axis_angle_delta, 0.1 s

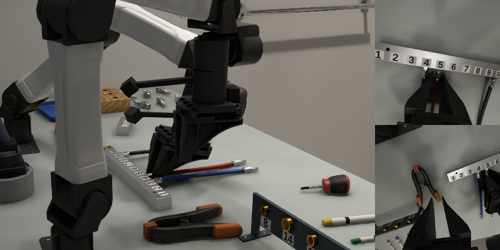R 266 -210 919, -2 0 -100, 8 100 0, 21. L 272 -43 820, -29 3 -96, -8 99 6, 20. Camera -97 -1124 1278, 36 88 -30, 93 -37 2

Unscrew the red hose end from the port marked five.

right position: 0.0 0.0 0.0; gripper: 2.1
left position: 0.0 -0.1 0.0; rotation: -0.97 0.00 0.25 0.3
